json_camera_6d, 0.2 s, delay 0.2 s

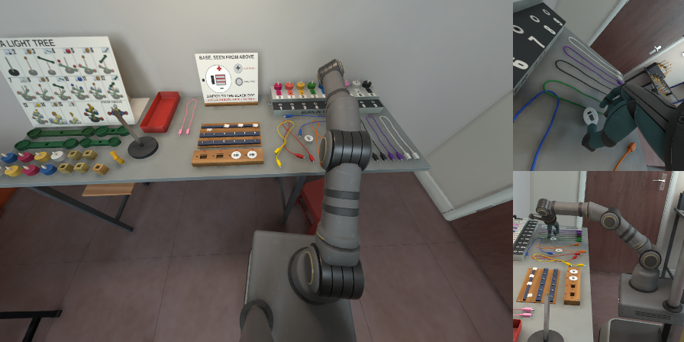R 334 -169 666, 1 58 82, 91 33 -25, 22, tips 14 15 90, 13 63 91, 5 36 62. Base. Camera 478, 0 -56 -83
{"arm": {"position": [0.334, -0.169, 0.666], "rotation": [0.411, -0.748, 0.521, 0.912, 0.328, -0.248], "gripper": 0.022, "thumb": [0.014, 0.015, 0.090], "index": [0.013, 0.063, 0.091], "middle": [0.005, 0.036, 0.062]}, "base": [0.000, 0.000, 0.000]}

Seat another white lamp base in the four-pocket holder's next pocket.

{"arm": {"position": [0.339, -0.160, 0.679], "rotation": [0.411, -0.753, 0.514, 0.911, 0.326, -0.252], "gripper": 0.022, "thumb": [0.014, 0.015, 0.090], "index": [0.013, 0.063, 0.091], "middle": [0.005, 0.037, 0.062]}, "base": [0.000, 0.000, 0.000]}
